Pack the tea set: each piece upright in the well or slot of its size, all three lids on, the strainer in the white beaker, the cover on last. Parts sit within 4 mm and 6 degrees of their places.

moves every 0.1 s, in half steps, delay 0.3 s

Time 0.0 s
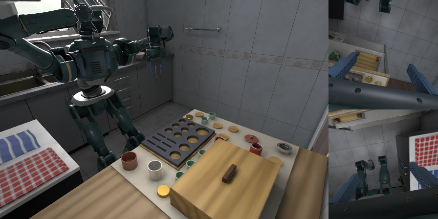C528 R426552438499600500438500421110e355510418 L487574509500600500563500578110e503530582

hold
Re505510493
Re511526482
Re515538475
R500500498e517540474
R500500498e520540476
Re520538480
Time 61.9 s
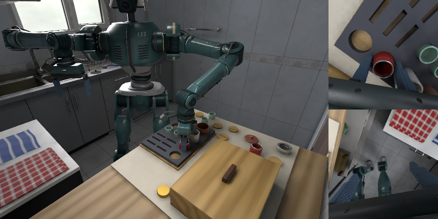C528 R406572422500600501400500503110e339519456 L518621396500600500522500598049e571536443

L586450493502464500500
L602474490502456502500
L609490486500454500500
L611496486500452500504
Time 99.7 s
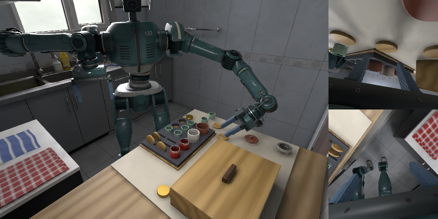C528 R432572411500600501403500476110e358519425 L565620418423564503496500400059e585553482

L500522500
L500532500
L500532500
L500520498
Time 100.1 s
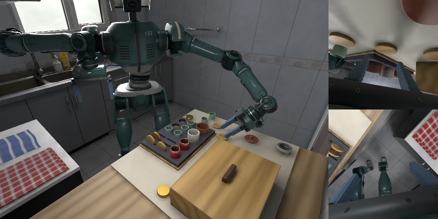C528 R432572411500600501403500476110e358519425 L565622418424565503496501400059e585554481

L500510500
hold
L500500500500500500484
hold
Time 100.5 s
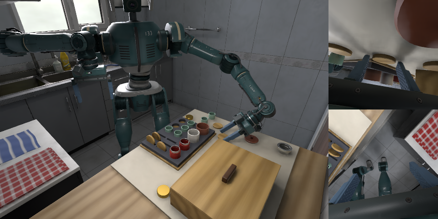C528 R432572411500600501403500476110e358519425 L565627418424565504496501400059e583557479

hold
hold
L500490500
L498466500498502498500
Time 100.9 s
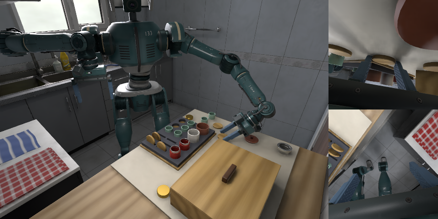C528 R432572411500600501403500476110e358519425 L565627418424565504496501400049e583557479

L491442498493508495493
L477428496482518491500
L462428493471528489504
L452442493463536487500
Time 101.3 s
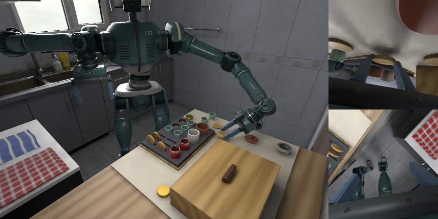C528 R432572411500600501403500476110e358519425 L564622418425565504495499400048e584555481

L447456490458542484500
L445468489456544482500
L442478487456544482500
L440484487456544482500e502484498
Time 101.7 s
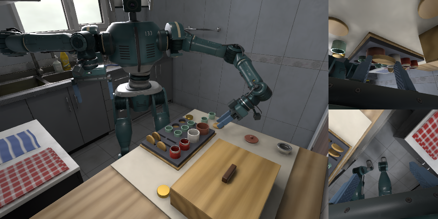C528 R432572411500600501403500476110e358519425 L554607416434575504466475409048e589545487

L442488485454544483500
L442494485451546481500
L440498485453546481500
L440498483453546481500
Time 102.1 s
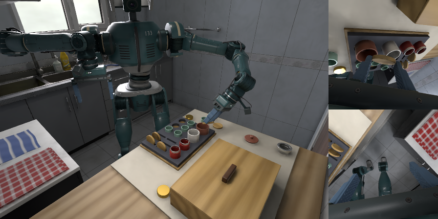C528 R432572411500600501403500476110e358519425 L541603413445584497435455439048e590542487

L440502483454546483500
L440504483454544483500
L440508483453544481500
L440510483453544481500
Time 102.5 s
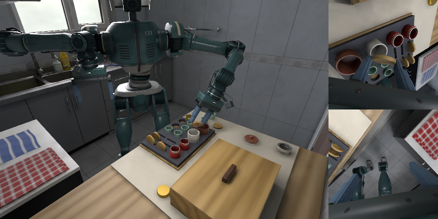C528 R432572411500600501403500476110e358519425 L529603410454588485415452478048e589543485

L438514484454546483500
L438516484454546483500
L440522483456544482500e482516473
L442528485458540482500
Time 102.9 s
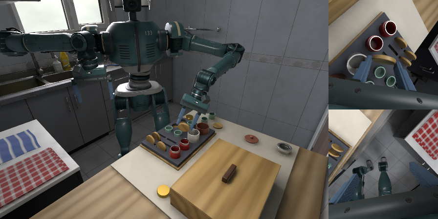C528 R432572411500600501403500476110e358519425 L514605406459585467410468531048e586546480

L451534487462534485500
L468538492476524491500
L485532495487512496500
L496518499496504499500
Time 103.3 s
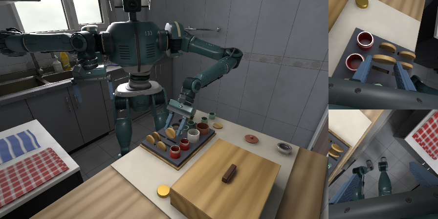C528 R432572411500600501403500476110e358519425 L502610403458579455421492560048e583549475

hold
hold
hold
hold
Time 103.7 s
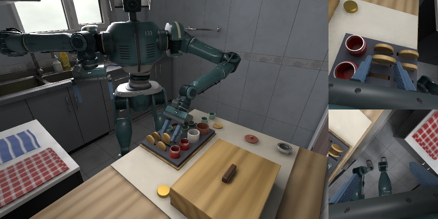C528 R432572411500600501403500476110e358519425 L499615402456576452426500567048e581554474

hold
L500504500
L500506498502500498500
L500508498
L500508500
L500510502
L500510500
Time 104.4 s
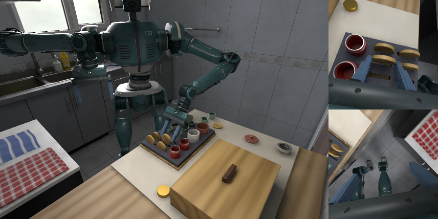C528 R432572411500600501403500476110e358519425 L499616402457577453426500567048e580554473

L500510500
L500508500
L500508500
L500510500
